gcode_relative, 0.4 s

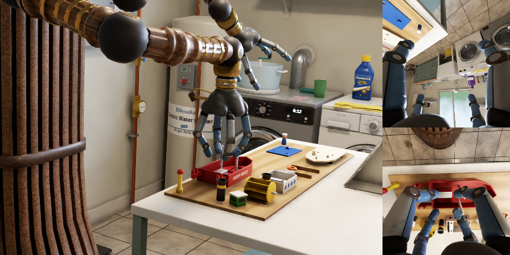R 557 74 94, 1 0 -100, 73 69 1, 56, tips 0 -38 179, 39 0 180, 1 38 179, -40 -1 179. L 412 638 277, 39 55 -73, -89 4 -45, 195, tips 0 110 179, 110 0 179, 0 -110 179, -110 0 179. Base. Camera 1259 -1305 498, -49 84 -22, 86 52 6

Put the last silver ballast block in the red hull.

T1 G91 G1 X0.2 Y-0.2 Z31.5 A0.0 B0.0 C0.0 S56.3
T1 M100 (middle) 0.1 0.3 -1.0
